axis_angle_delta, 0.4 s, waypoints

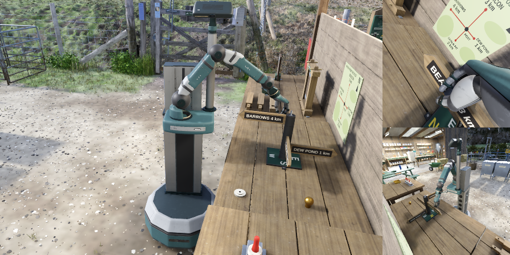R -36 621 223, 0 0 -100, -13 99 0, 10, tips 15 34 125, 21 59 125, 4 59 125. Base. Camera 1647 160 931, -90 -5 -44, -6 100 1

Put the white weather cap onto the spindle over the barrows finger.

position: -0.1 -1.4 1.9; thumb: 0.0 0.0 0.0; index: 0.0 0.0 0.0; middle: 0.0 0.0 0.0
